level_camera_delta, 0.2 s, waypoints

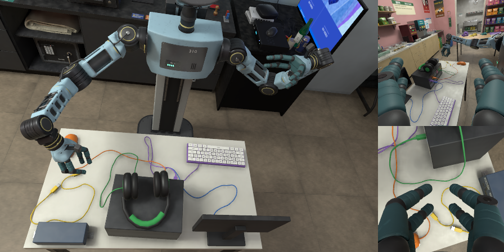R -248 904 395, 49 86 -16, -25 -3 -97, 26, tips 19 -21 131, 19 21 131, -19 21 132, -19 -21 131. L 444 601 696, -91 7 -42, -40 14 90, 112, tips 19 66 131, 19 -66 131, -19 -66 131, -19 66 131. Base. Camera 1084, 14 82 56, 99 -17 0

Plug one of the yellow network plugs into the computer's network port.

R466531518497472520499t499500501i500500500m500500500r500500500 L500500500 B500500500
